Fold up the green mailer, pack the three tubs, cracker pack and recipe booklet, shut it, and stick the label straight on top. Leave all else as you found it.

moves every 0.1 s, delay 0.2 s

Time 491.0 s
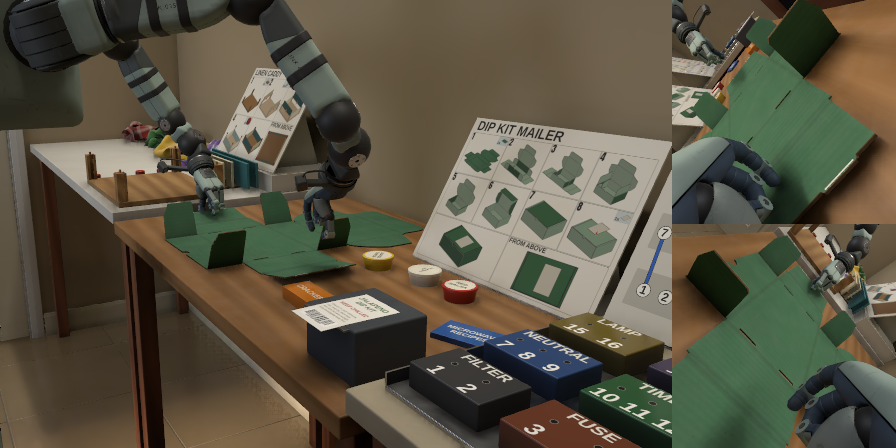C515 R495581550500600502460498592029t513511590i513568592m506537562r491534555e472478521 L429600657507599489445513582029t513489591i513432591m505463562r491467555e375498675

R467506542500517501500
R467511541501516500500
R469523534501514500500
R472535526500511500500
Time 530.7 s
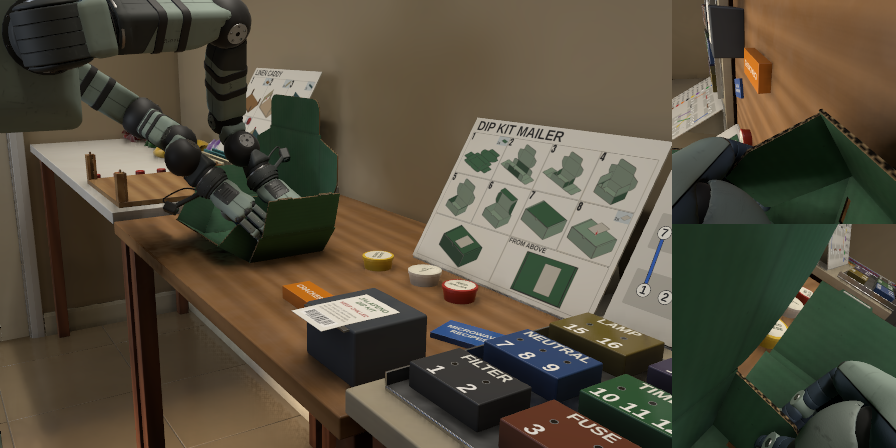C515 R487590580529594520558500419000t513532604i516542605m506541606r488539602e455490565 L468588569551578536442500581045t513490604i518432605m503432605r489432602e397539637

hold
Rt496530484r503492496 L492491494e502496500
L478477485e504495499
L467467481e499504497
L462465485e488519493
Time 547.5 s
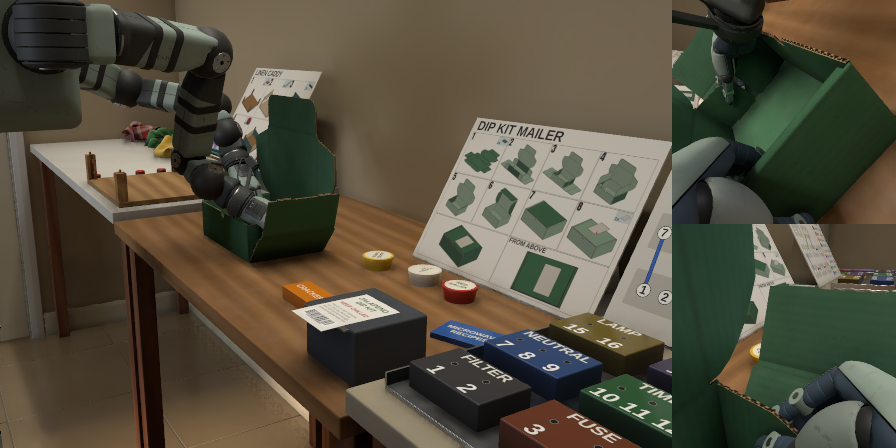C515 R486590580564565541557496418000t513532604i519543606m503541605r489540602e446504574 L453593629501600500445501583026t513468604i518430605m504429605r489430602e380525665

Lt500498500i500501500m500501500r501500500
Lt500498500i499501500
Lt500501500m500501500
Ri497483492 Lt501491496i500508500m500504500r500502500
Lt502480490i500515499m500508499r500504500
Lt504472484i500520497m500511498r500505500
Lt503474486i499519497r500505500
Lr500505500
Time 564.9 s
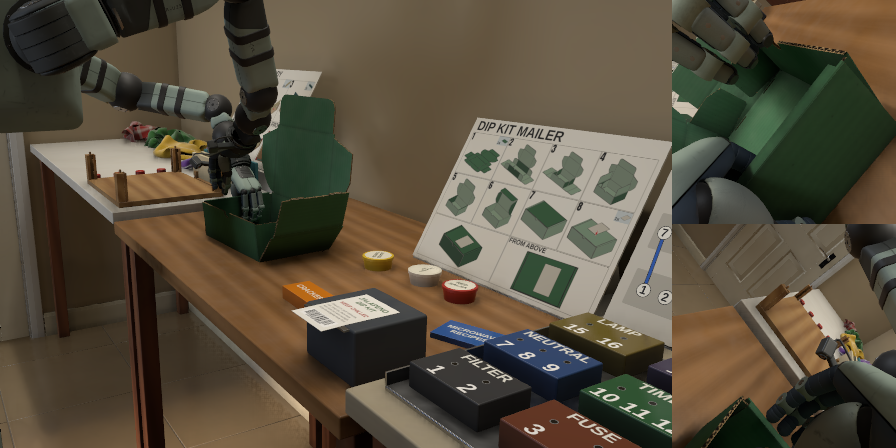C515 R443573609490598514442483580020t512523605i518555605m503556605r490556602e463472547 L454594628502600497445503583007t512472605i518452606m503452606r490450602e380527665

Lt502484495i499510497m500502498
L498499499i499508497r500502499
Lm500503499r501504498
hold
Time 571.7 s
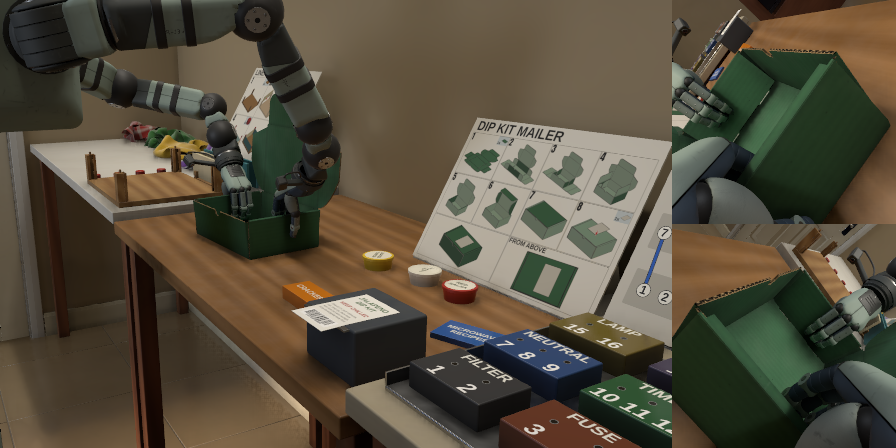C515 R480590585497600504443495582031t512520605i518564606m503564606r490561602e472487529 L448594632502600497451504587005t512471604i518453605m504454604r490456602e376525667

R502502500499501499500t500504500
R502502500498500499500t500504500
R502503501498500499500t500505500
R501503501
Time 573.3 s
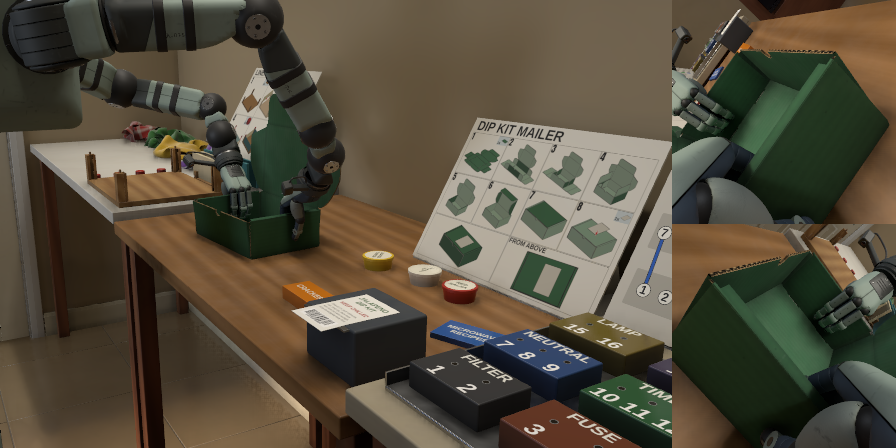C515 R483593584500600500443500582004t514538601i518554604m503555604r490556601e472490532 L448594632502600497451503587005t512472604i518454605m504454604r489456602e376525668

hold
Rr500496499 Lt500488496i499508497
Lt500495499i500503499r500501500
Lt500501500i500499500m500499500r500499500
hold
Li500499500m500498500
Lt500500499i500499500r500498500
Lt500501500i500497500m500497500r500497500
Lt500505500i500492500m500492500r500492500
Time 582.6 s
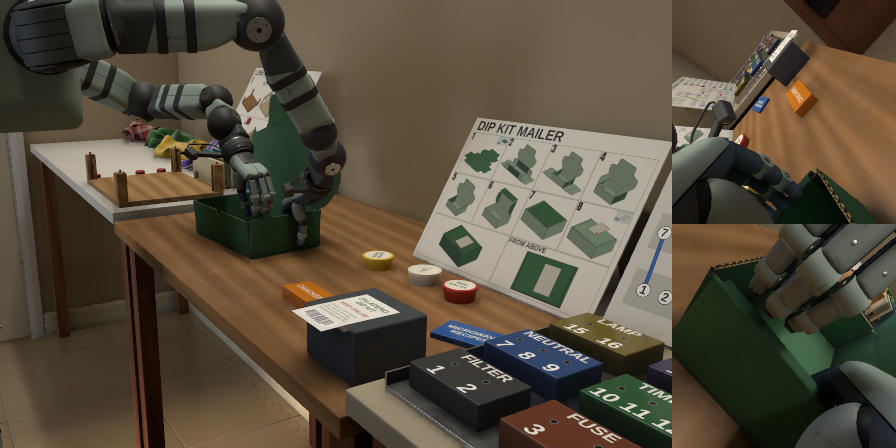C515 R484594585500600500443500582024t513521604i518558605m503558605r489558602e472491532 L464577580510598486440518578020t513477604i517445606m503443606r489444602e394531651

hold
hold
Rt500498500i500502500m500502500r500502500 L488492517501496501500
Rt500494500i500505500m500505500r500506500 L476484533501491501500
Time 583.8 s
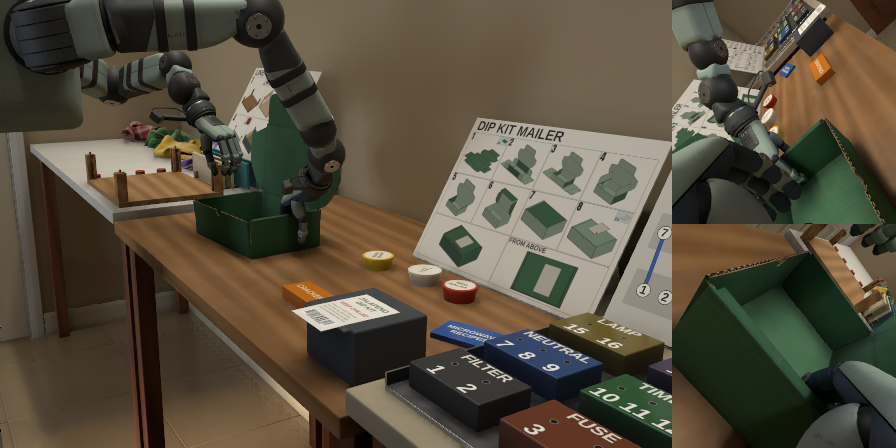C515 R483591585500600500443500582036t512515604i518564605m503563605r489564602e472488531 L444562609511599491423514562020t513477604i517445605m503444606r489444602e369523672

R499462483502510501500 L463494536500494500500e446483510
R501473472503519502500 L464494535500494501500e446480506
R501480465504524502500 L464494534500494501500e445477501
R500484465504523502500 L464494534500493500500e445472496
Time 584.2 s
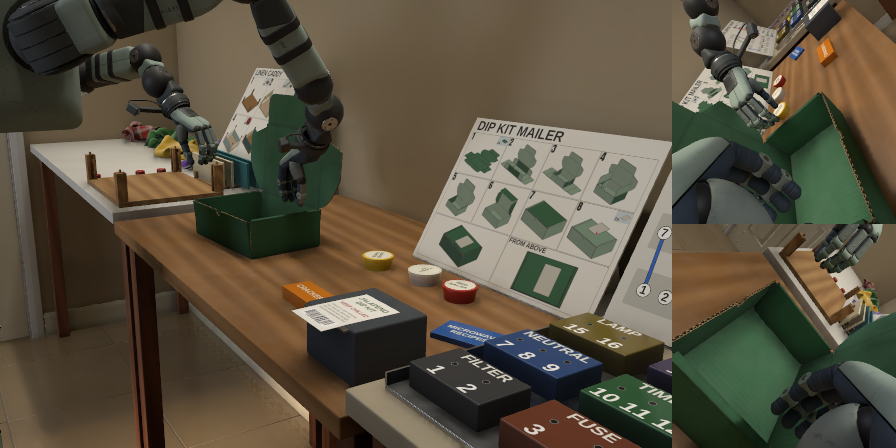C515 R483572582500600501448499585036t512515604i518564605m503563605r489564602e469472523 L428560625512599492417514554020t513477604i517445605m503444606r489444602e346517678

R499490477503515501500 L464494536500493500500e446467492
L463495537500493500500
L464495538500494500500
L467495535500494500500
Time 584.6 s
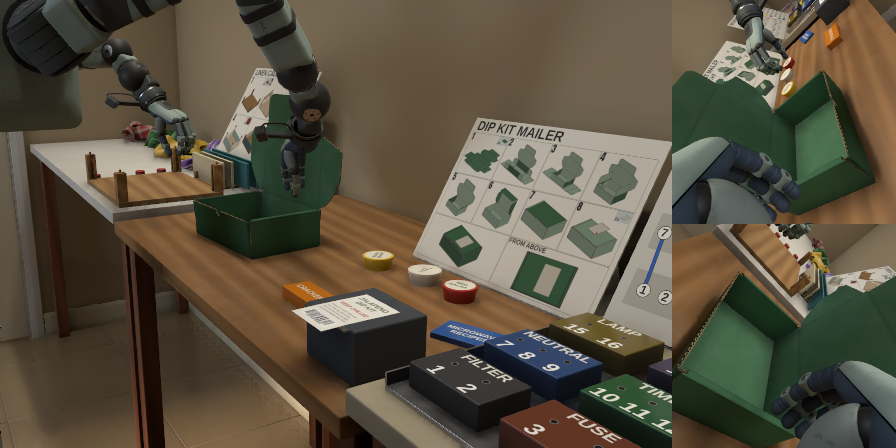C515 R483565569499600507476493597036t512515604i518564605m503563605r489564602e466466504 L413557640512599494412514545020t513477604i517445605m503444606r489444602e322505677

L479497521
L491498506
hold
hold
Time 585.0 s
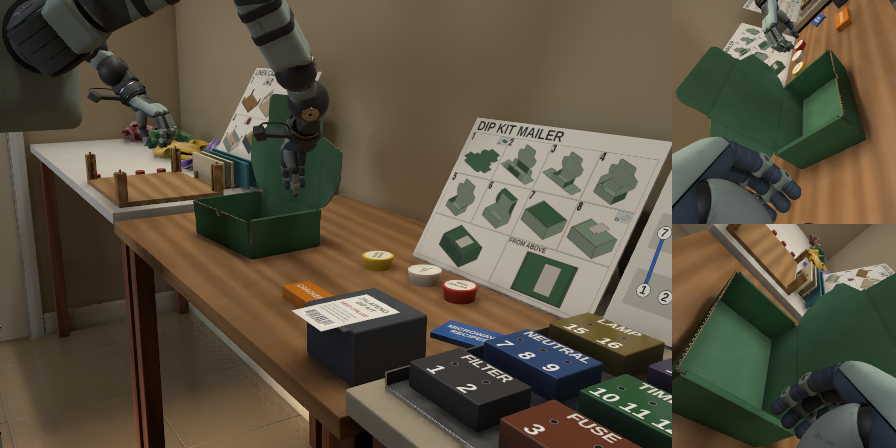C515 R483565569499600507477493597036t512515604i518564605m503563605r489564602e466466504 L400555655513599495409514538020t513477604i517445605m503444606r489444602e306492670

hold
hold
R498499499
R498499498
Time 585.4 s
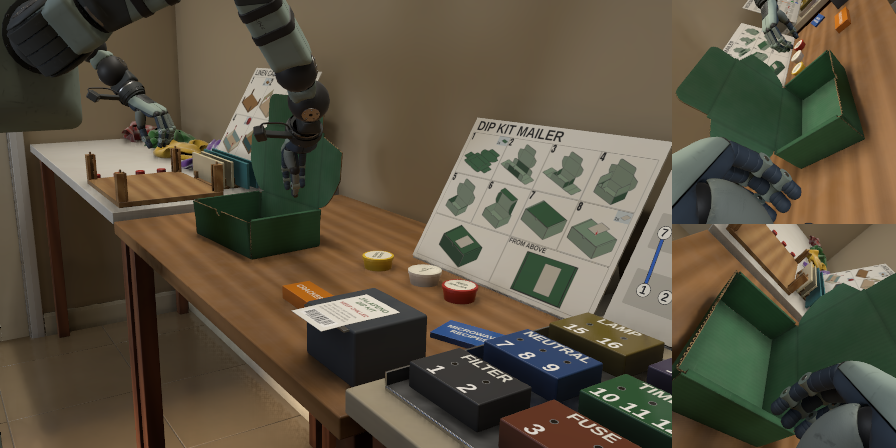C515 R483565569499600507477493597036t512515604i518564605m503563605r489564602e466466504 L400555655513599495409514538020t513477604i517445605m503444606r489444602e305492670

R498499498 L500500498
hold
hold
hold
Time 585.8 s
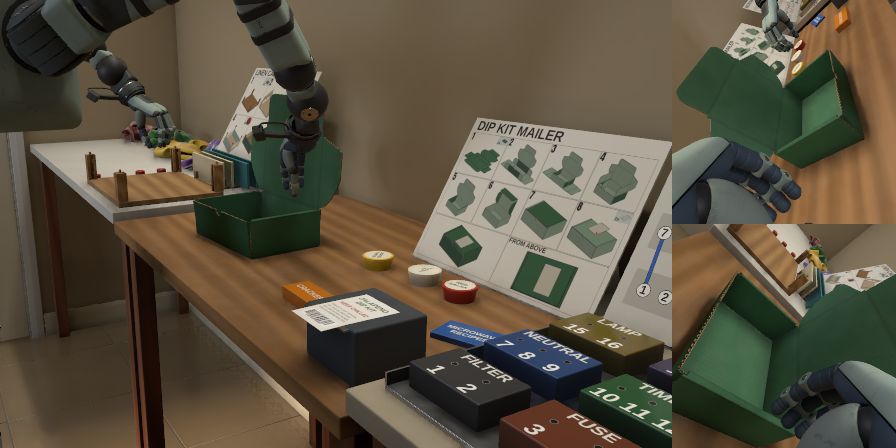C515 R483565569499600507477493597036t512515604i518564605m503563605r489564602e466466504 L400555654513599495409514538020t513477604i517445605m503444606r489444602e305492670

R505501477499514500500t500496500i500503500m500503500r500503500
R509503455497527500500t500493500i500507500m500507500r500507500
R510504444497533501500t500490500i500510500m500510500r500510500
R510504445497532501500t500489500i500511500m500511500r500511500
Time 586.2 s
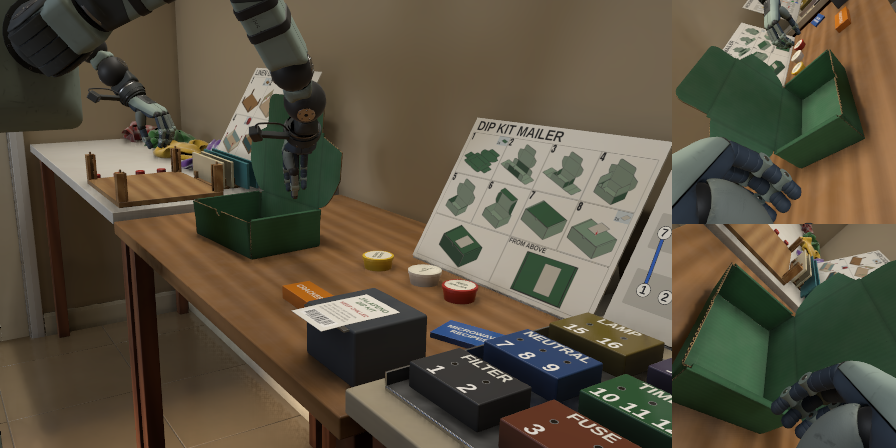C515 R484566563499600505490495599039t512514604i518565605m503565606r489565602e465465501 L400556655513599495409514538020t513477604i517445605m503444606r489444602e306492670

R511505446497532500500t500488500i500511500m500511500r500511500
R511506446497533500500
R510506447498532500500
R510506447500532500500e484497480
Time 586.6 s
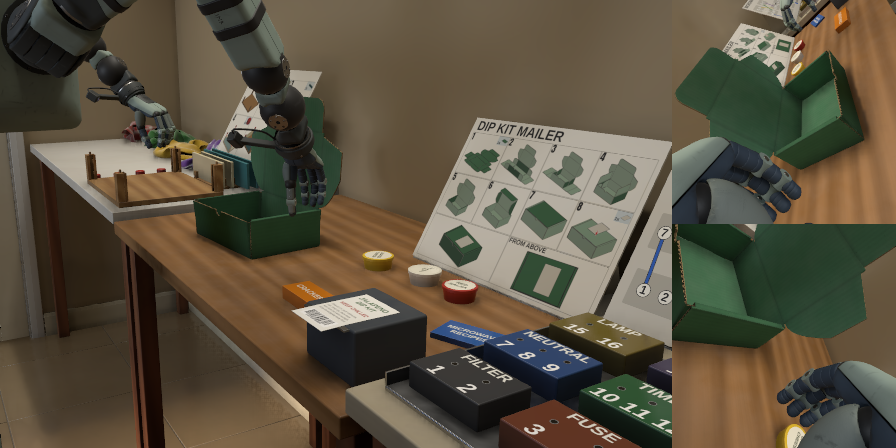C515 R489568540500600501537499593064t512501604i518578605m503578606r489578602e457464483 L400555654513599495409514538020t513477604i517445605m503444606r489444602e306492670

R510507447500533500500e492492497
R509510451500531500500e502491511
R507523464500522500500e512508509
R505533478500512500500
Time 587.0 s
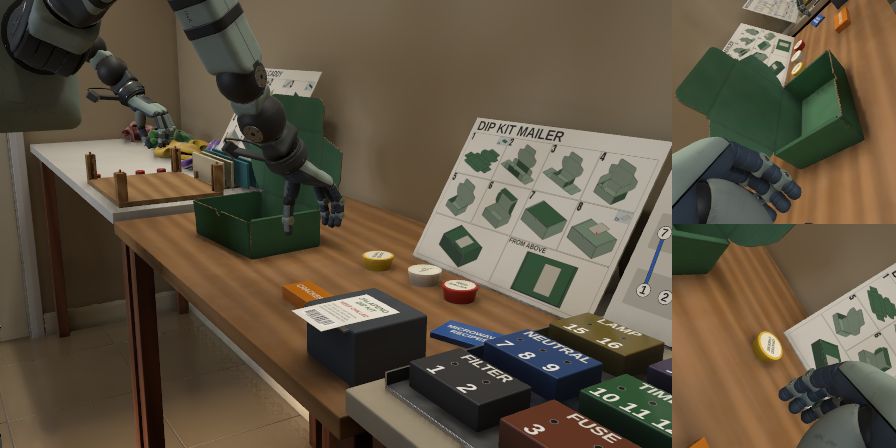C515 R493571518500600500576500565070t512498604i518581605m503580606r489581602e451462475 L400555654513599495409514538020t513477604i517445605m503444606r489444602e306492670

R502525488499505500500
R500509495
hold
hold
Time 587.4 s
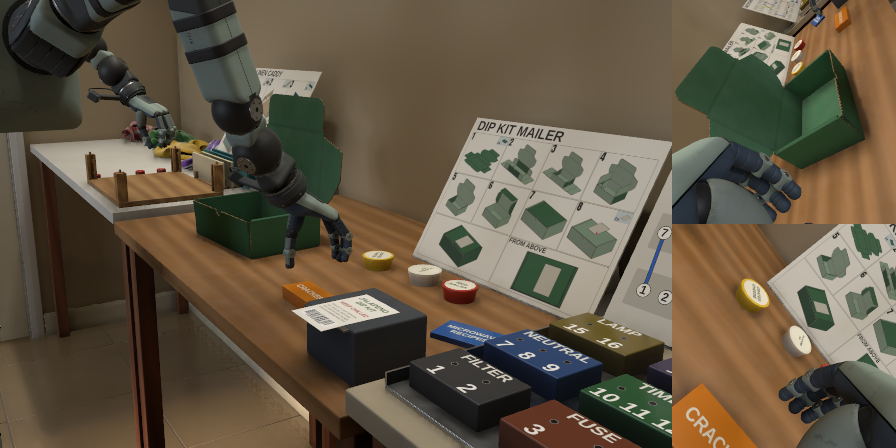C515 R495581509500600500586500552070t512498604i518581605m503580606r489581602e455468476 L401555654513599495409514538020t513477604i517445605m503444606r489444602e306492670

hold
hold
R500499500
R500499501
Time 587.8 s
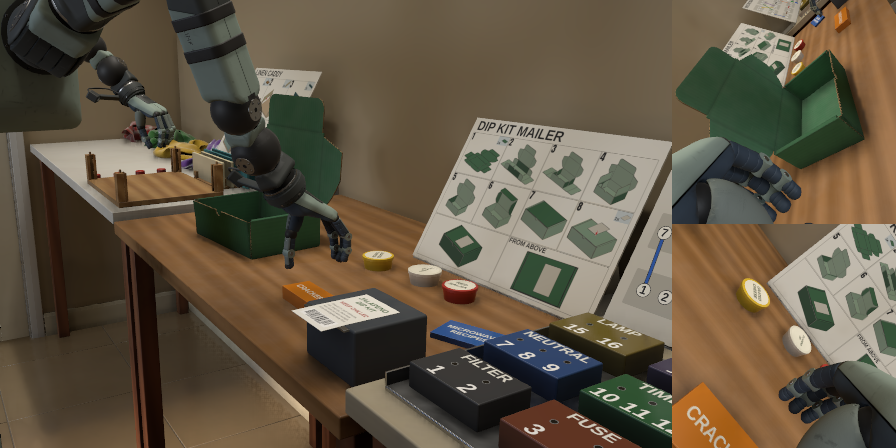C515 R495581509500600500586500552070t512498604i518581605m503580606r489581602e455469476 L400555654513599495409514538020t513477604i517445605m503444606r489444602e306492670

hold
hold
hold
R497510500500501500500
R495520500501502500500
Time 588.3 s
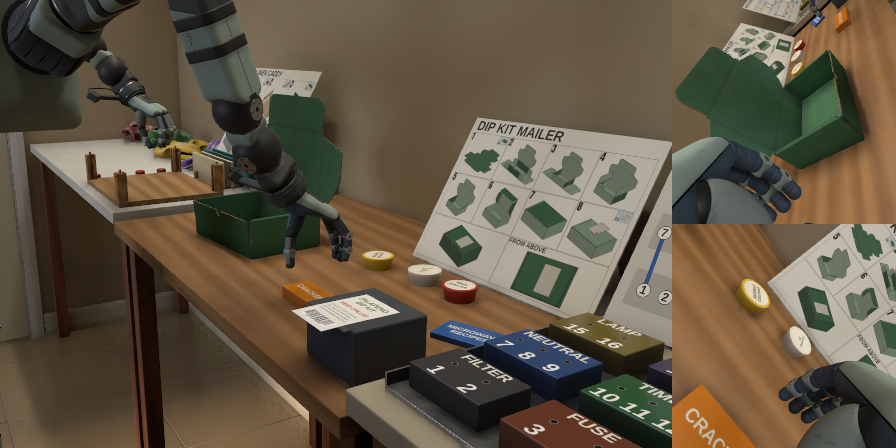C515 R495581510500600500586500552070t512498604i518581605m503580606r489581602e455469476 L400555654513599495409514538020t513477604i517445605m503444606r489444602e306492670

R495523500
R497519499
R498517499
R499515500
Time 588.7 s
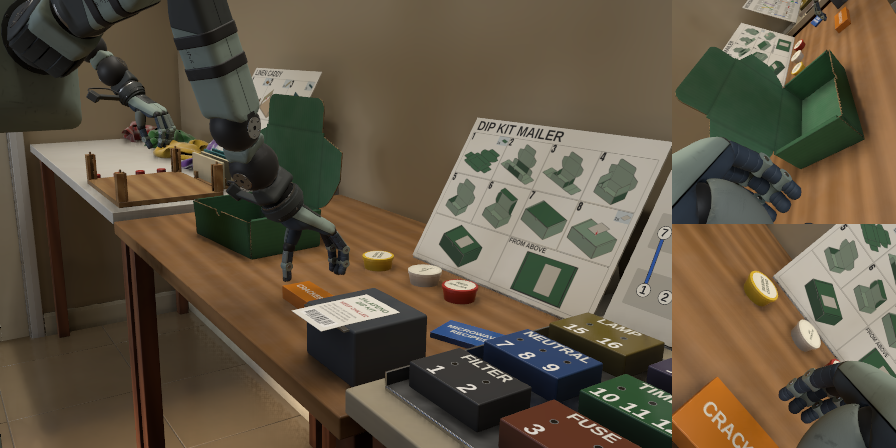C515 R494587510500600500586500550070t512498604i518581605m503580606r489581602e456475474 L400555654513599495409514538020t513477604i517445605m503444606r489444602e306492670

R499516500
R499515499e499518493
R499509499
hold
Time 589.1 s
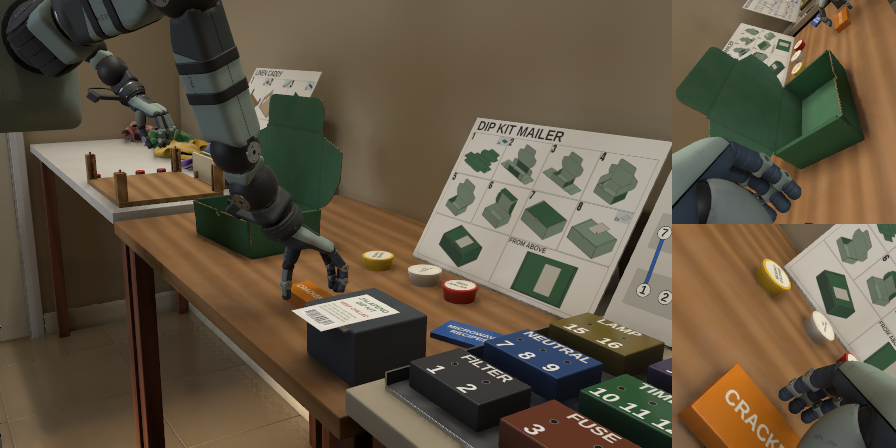C515 R494594510500600500586500550070t512498604i518581605m503580606r489581602e457483472 L400555654513599495409514538020t513477604i517445605m503444606r489444602e306492670

hold
hold
hold
Rt500502500i500498500m500499500r500498500
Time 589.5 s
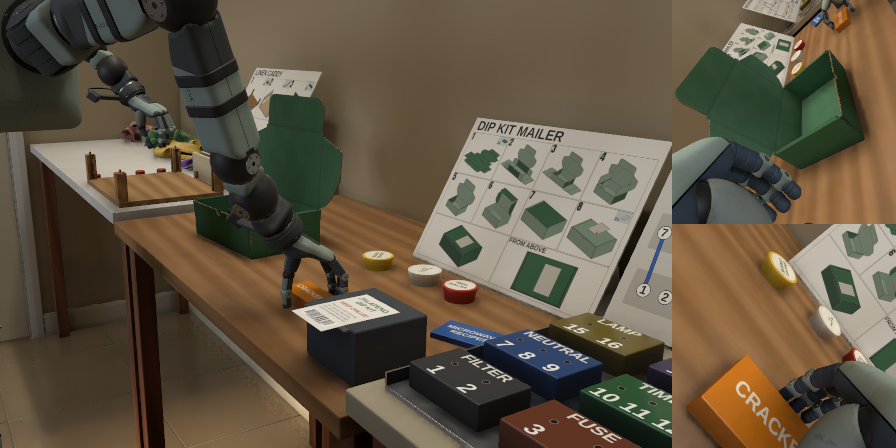C515 R494597510500600500586500550070t512498604i518581605m503580606r489581602e457486470 L400555654513599495409514538020t513477604i517445605m503444606r489444602e306492670

Rt500506500i500495500m500496500r500495500
Ri500495500
Rt500505500i500495500m500495500r500495500
Rt500505500i500495500m500495500r500495500
Rt500505500i500495500m500495500r500495500
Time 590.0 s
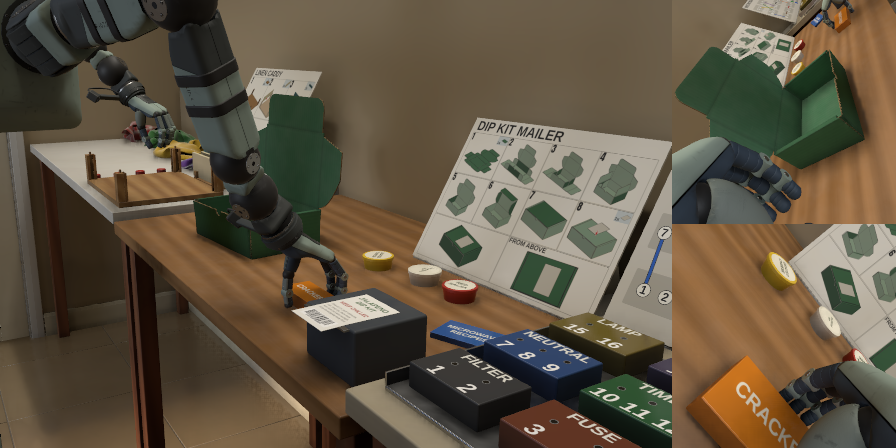C515 R494597510500600501586500550062t512502604i518577605m503577606r489577602e457486470 L400555654513599495409514538020t513477604i517445605m503444606r489444602e306492670

Rt500505500i500495500m500495500r500495500
Rt500505500i500495500m500495500r500495500
Rt500505500i500495500m500495500r500495500
Rt501500500i500495500m500495500r500495500
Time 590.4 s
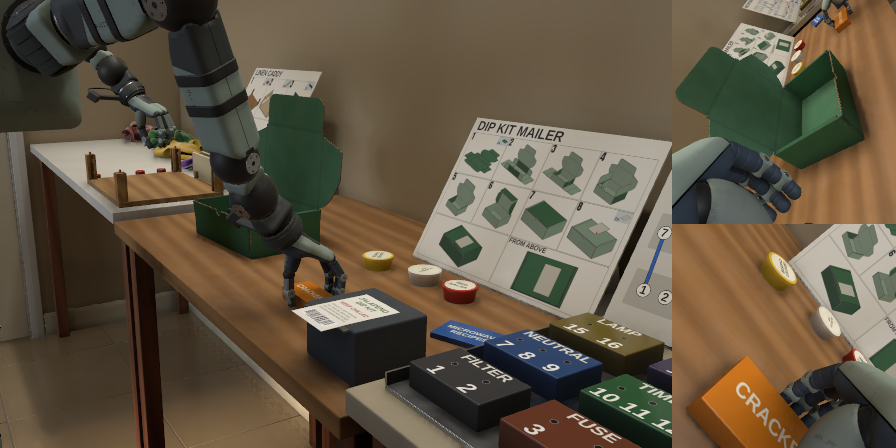C515 R494597510500600501586500550052t512507604i518571605m503572606r489571602e457486470 L400555654513599495409514538020t513477604i517445605m503444606r489444602e306492670

Ri500501500m500497500r501500500
Rt500508500i500497500r500499500
Rt500518498i500493499m500498499r500499500
Rt500523497i500489499m500496499r500497500
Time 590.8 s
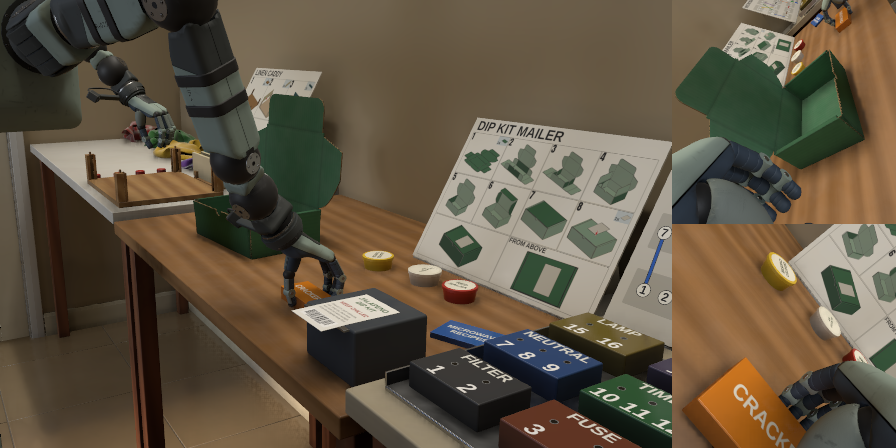C515 R494597510500600501586500550048t513507604i518568605m503567606r489567602e457486470 L400555654513599495409514538020t513477604i517445605m503444606r489444602e306492670

hold
Rt500521496i499487498m501493498r500496499
R499493500
R499486500
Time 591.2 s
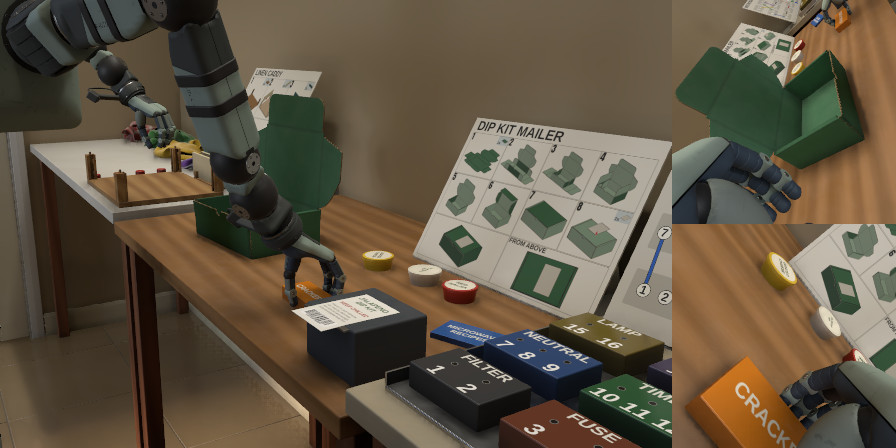C515 R494597510500600500586500550045t513511605i518568605m503568606r489568602e457486470 L400555654513599495409514538020t513477604i517445605m503444606r489444602e306492670

R500478500
R499472500
R499469500
R499470500
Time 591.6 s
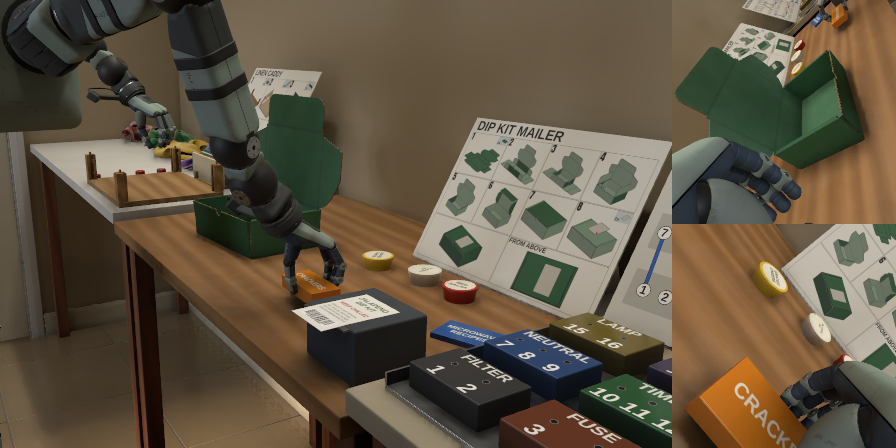C515 R494590510500600501586500550044t513510604i517567605m504567605r489567602e456480472 L400555654513599495409514538020t513477604i517445605m503444606r489444602e306492670

R499481499
hold
hold
hold
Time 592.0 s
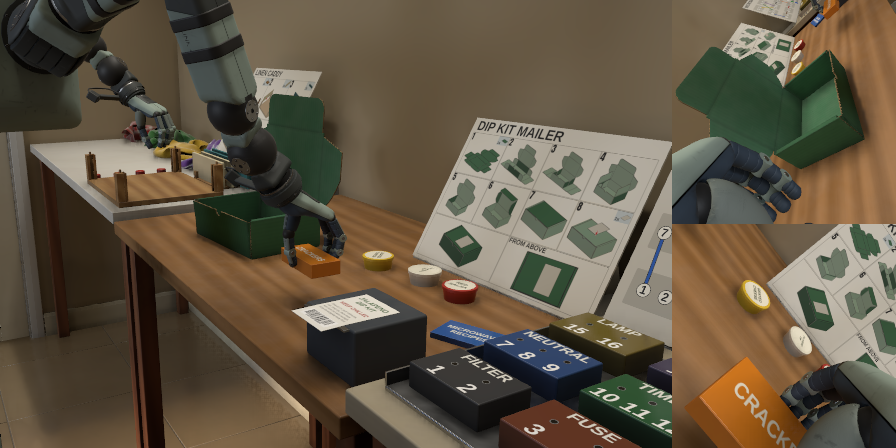C515 R494581510500600500586500550044t513510604i517567605m504567605r489567602e455469475 L400555654513599495409514538020t513477604i517445605m503444606r489444602e306492670

hold
hold
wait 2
R496482506500498500500
R493466515500494500500
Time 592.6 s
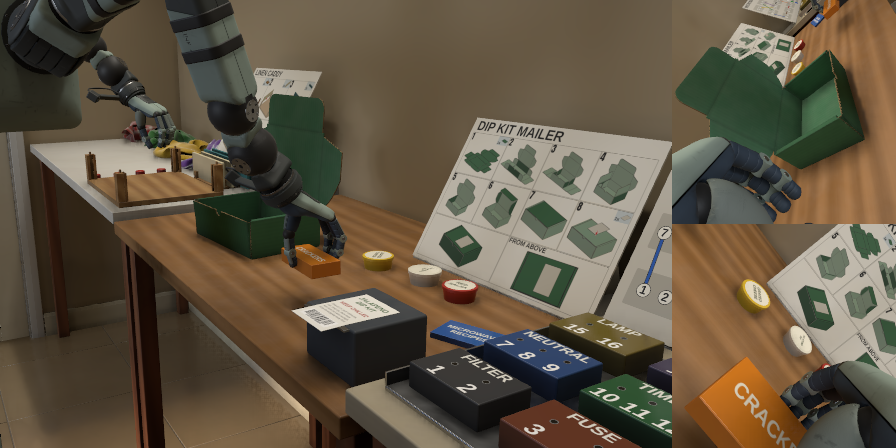C515 R494581510500600500586500550044t513510604i517567605m504567605r489567602e455469475 L400555654513599495409514538020t513477604i517445605m503444606r489444602e306492670

R488471530499487500500
R483486542499481500500e502490514
R481494548500478500500
R482496548500478500500t499521496i500488498m500494499r501497500
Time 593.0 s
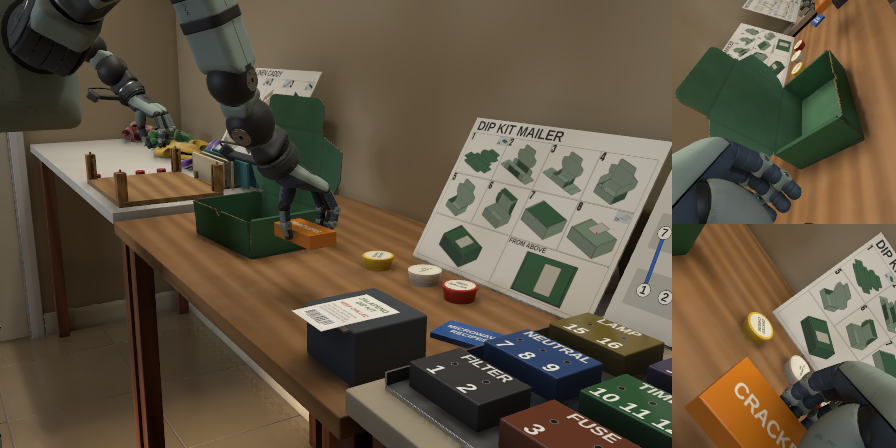C515 R490571519500600500579500561044t513510604i517567605m504567605r489567602e453460480 L400555654513599495409514538020t513477604i517445605m503444606r489444602e306492670

R482496548500478500500
R481496549500478500500
R481496549501478500500
R481496549501478500500
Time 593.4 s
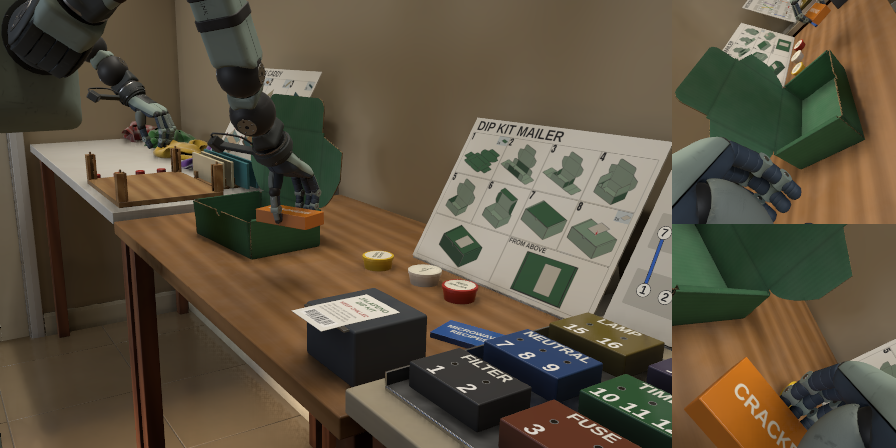C515 R483569539500600499555501583044t512510604i517567605m503567605r490567602e457459488 L400555654513599495409514538020t513477604i517445605m503444606r489444602e306493670

R481497548500478500500
R482499547500478500500
R482500548501479500500
R482501548501479500500
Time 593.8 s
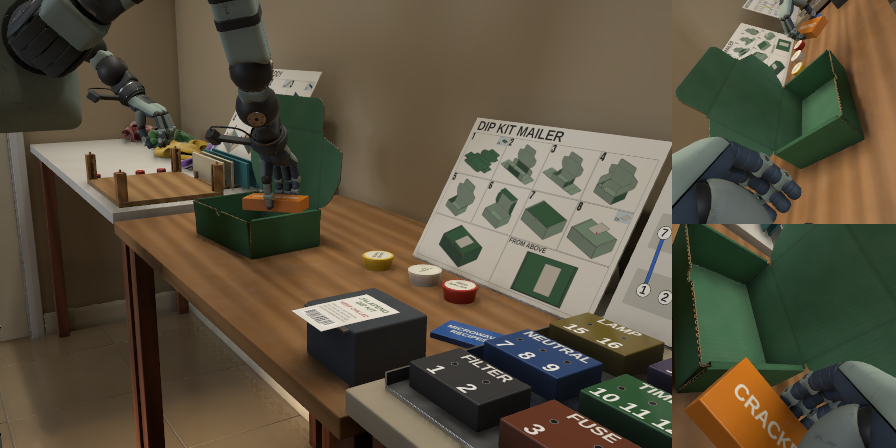C515 R475568560500600499525501597044t512510604i517567605m503567605r490567602e462458502 L400555654513599495409514538020t513477604i517445605m503444606r489444602e306492670

R481501548500478500500 L499499499
R481502547500478500500
R482503547501479500500
R482504547501479500500
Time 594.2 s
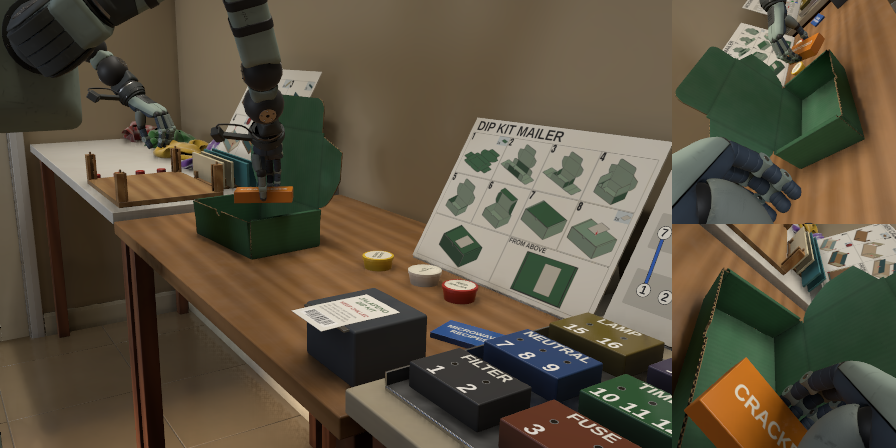C515 R468569581500600499493501600044t512510604i517567605m503567605r490567602e464460520 L400555654513599495409514538020t513477604i517445605m503444606r489444602e306492670

R482504546500479500500
R482503547500478500500
R481503548501478500500
R482503544501480500500
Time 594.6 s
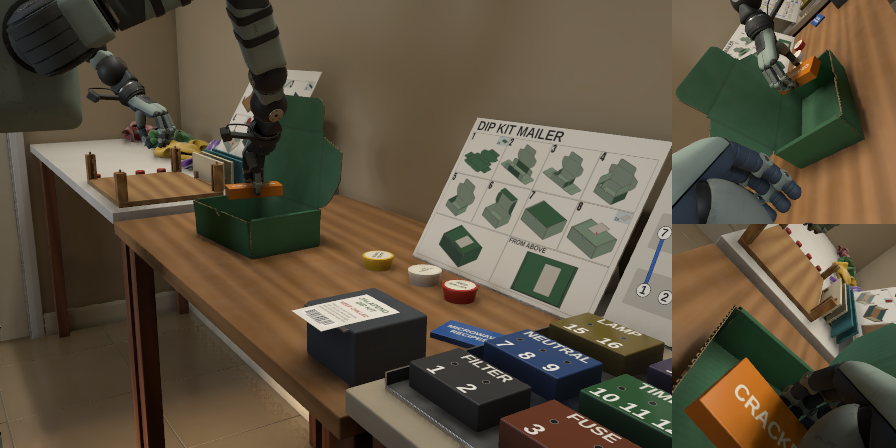C515 R461571602500600499463500593044t512510604i517567605m503567605r490567602e463465538 L400555654513599495409514538020t513477604i517445605m503444606r489444602e305492670

R489502526500488500500t501521496m500494499
R496500508
hold
R500498497501500499500
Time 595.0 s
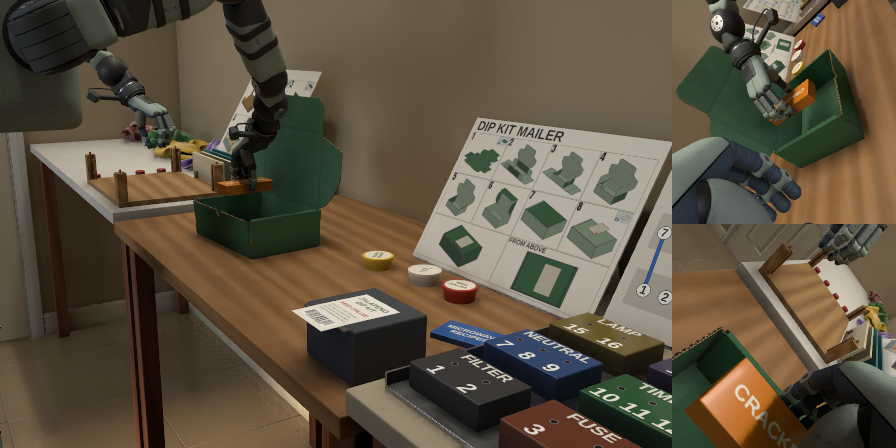C515 R455573617500600499442500581044t512510604i517567605m503567605r490567602e459472553 L400556655513599495409514538020t513477604i517445605m503444606r489444602e305492670

hold
hold
R504512500500501500500
R508525500
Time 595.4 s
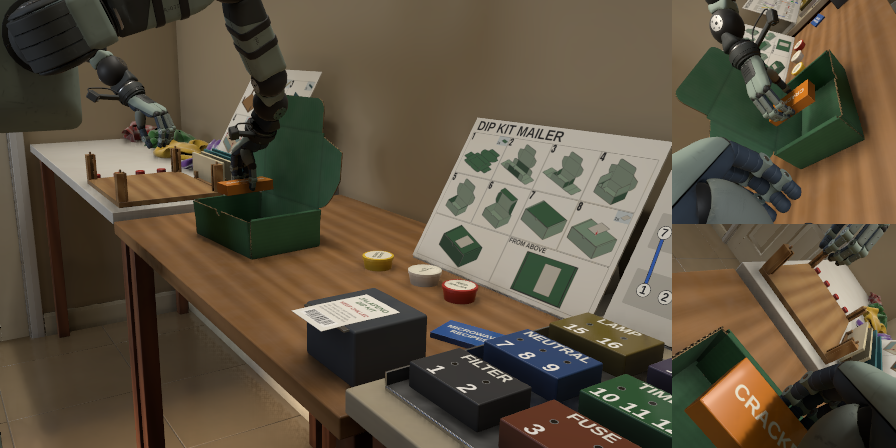C515 R455573617500600500442500581044t512510604i517567605m503567605r490567602e459472553 L400555654513599495409514538020t513477604i517445605m503444606r489444602e305492670

R507533499t502522496
R503534499
R500533498500501500500e505531503
R500529499
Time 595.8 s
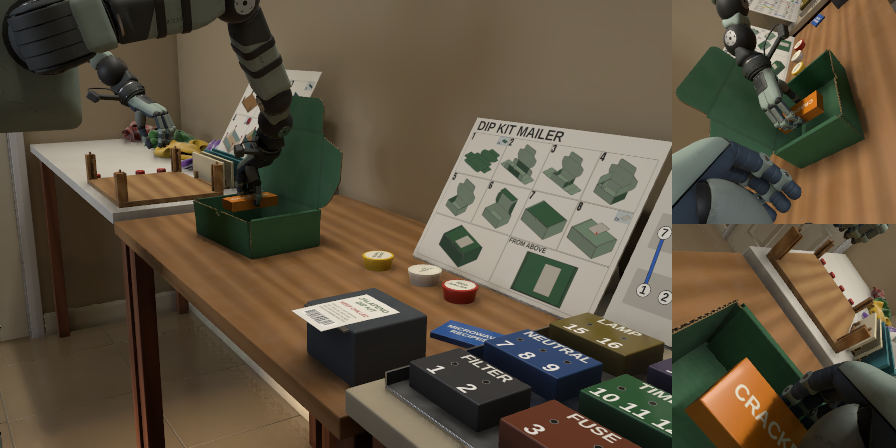C515 R458583617500600500442500582044t512510604i517567605m503567605r490567602e461480555 L400555654513599495409514538020t513477604i517445605m503444606r489444602e305492670

R500522498
R499515498
R500507499
hold
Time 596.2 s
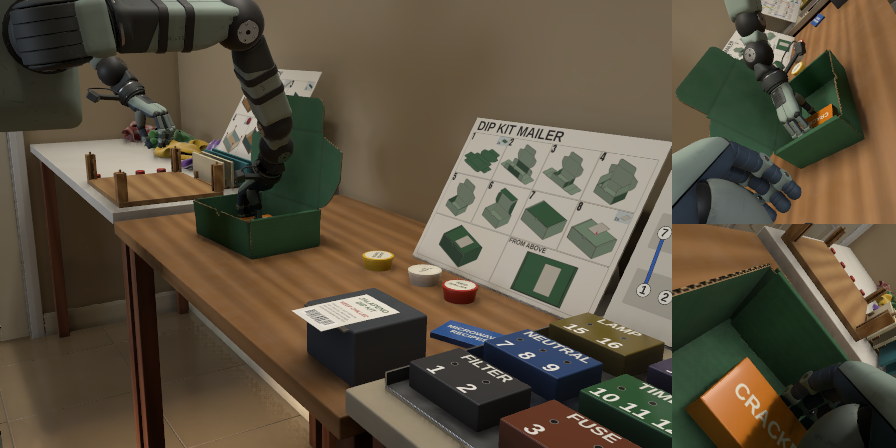C515 R458595617500600500443500582044t513510604i517567605m503567605r490567602e462491556 L400555654513599495409514538020t513477604i517445605m503444606r489444602e305492670

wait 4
R500499498
hold
hold
hold
Rt500511499i500494500m500497500r500498500
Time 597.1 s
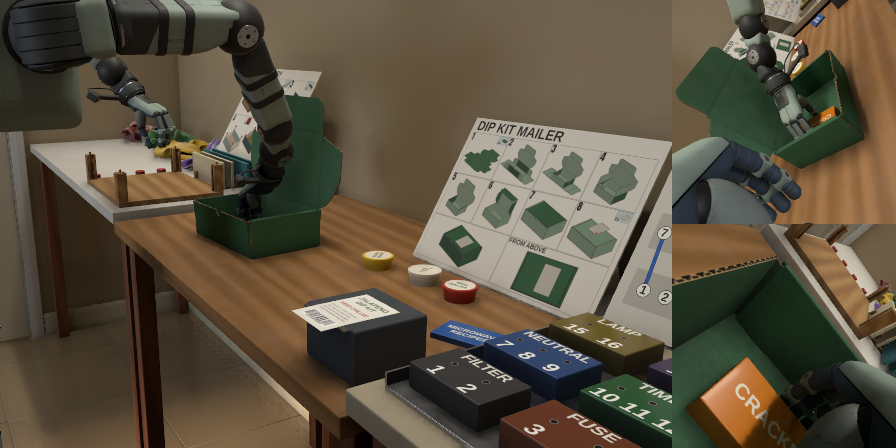C515 R458596617500600500443500582045t513510604i517567605m503567605r490567602e462493556 L400555654513599495409514538020t513477604i517445605m503444606r489444602e306492670

Rt500499500i500499500m500499500r500499500
Ri500501500m500501500r500501500
Rr500501500
Rt500501500i500501500m500502500r500502500
Rt500499500i500501500r500502500
Rt500496500i500505500m500505500r500505500
Rt500493500i500508500m500507500r500508500
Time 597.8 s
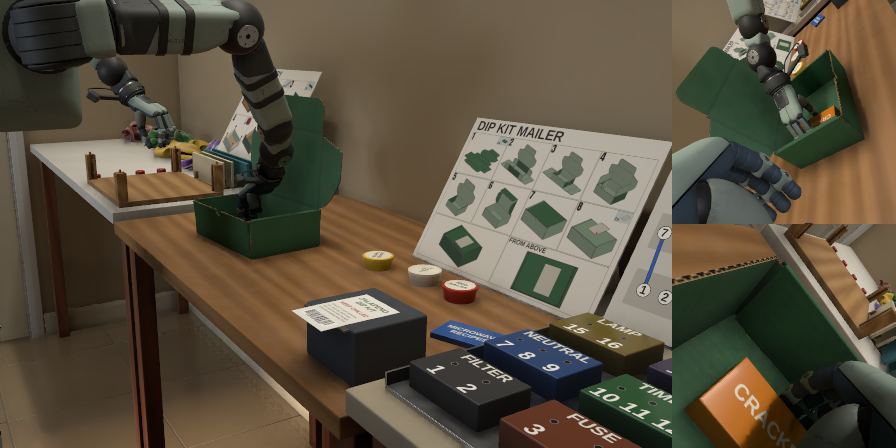C515 R458596617500600500443500582049t513508604i518569605m503569605r490569602e462493556 L400555654513599495409514538020t513477604i517445605m503444606r489444602e306492670

Rt500495500i500506500
Rr500504500
hold
hold
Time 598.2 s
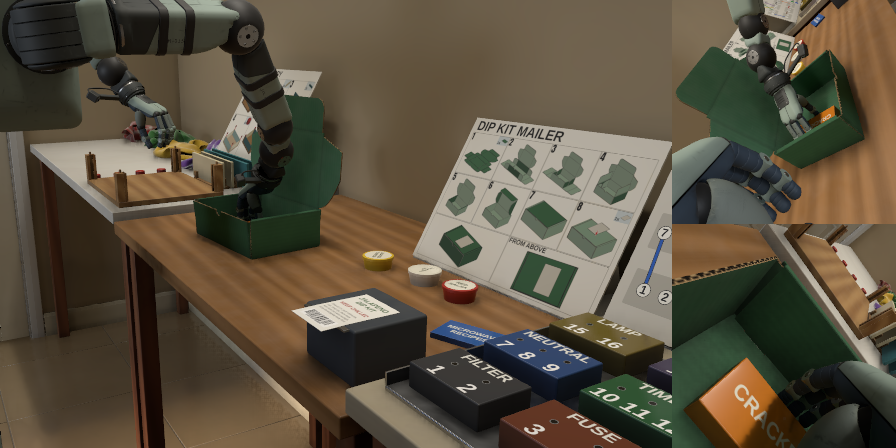C515 R458596617500600500443500582061t513502604i518576605m503576605r490576602e462493556 L400555654513599495409514538020t513477604i517445605m503444606r489444602e306492670

Rt500501500
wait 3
R500476498
R500453498
R501443496
R504449489500501500500
R515464475500507500500
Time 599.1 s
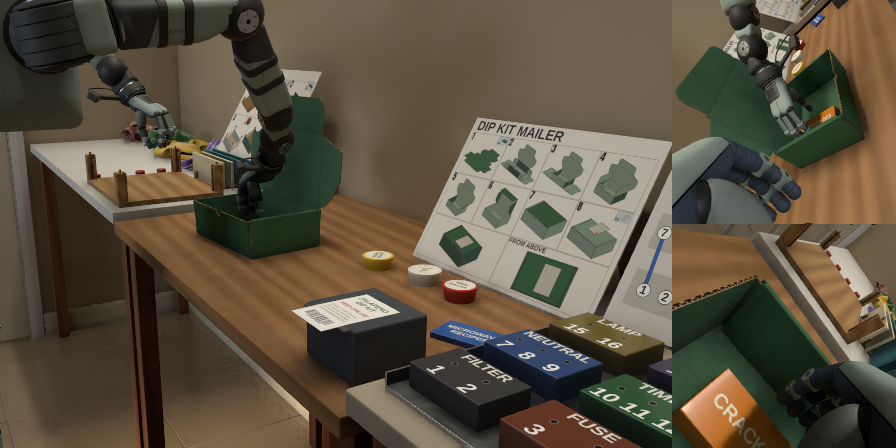C515 R458587617500600500443500582061t513503604i518576605m503576605r490577602e462484555 L400555654513599495409514538020t513477604i517445605m503444606r489444602e306492670

R525480462500513501500
R530491454500516501500
R531494452500516500500
R530496452500515500500
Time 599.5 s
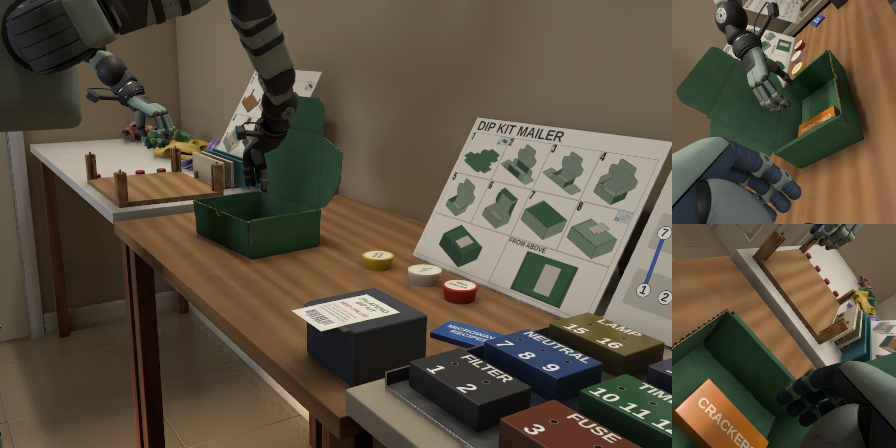C515 R464571608500600500451500587061t513503604i518576605m503576605r490577602e463469544 L400555654513599495409514538020t513477604i517445605m503444606r489444602e306492670

R529497453500515500500e507496460
R530497452500515500500
R531496452500515500500
R530496452500515500500
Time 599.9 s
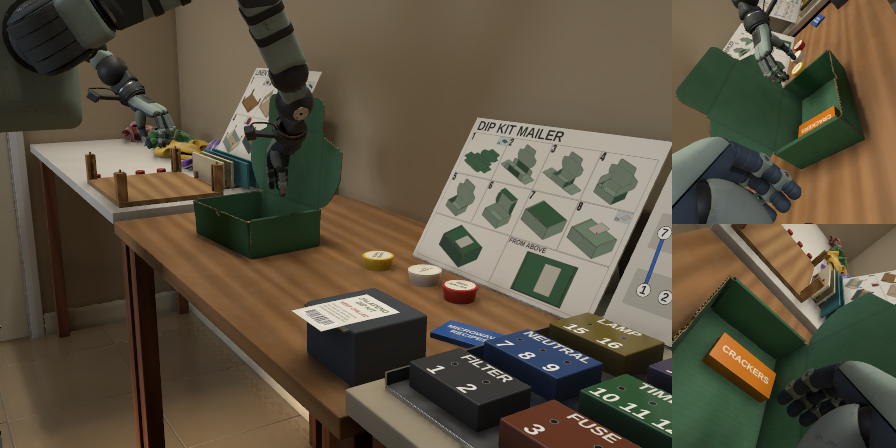C515 R477569588500600500473500596061t513503604i518576605m503576605r490577602e466465527 L400555654513599495409514538020t513477604i517445605m503444606r489444602e305492670

R528497455500514500500
R517498472500509500500
R506499490
hold
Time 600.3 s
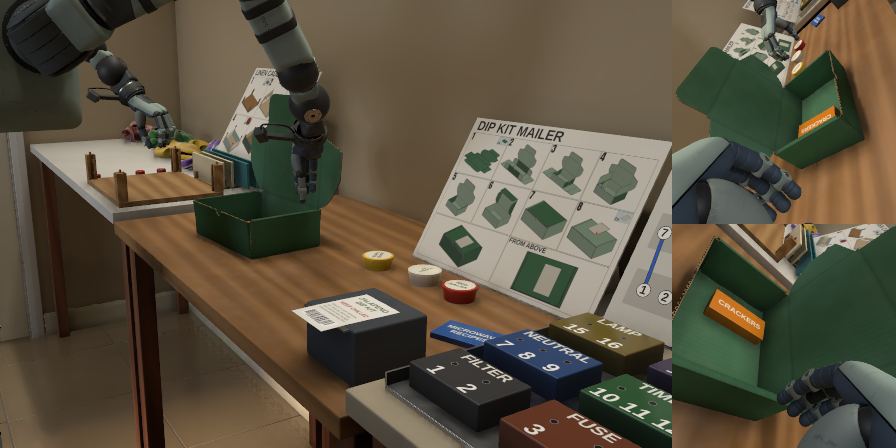C515 R489568568500600500494500600061t513503604i518576605m503576605r490577602e466464511 L400555654513599495409514538020t513477604i517445605m503444606r489444602e305492670

hold
hold
hold
B501496501
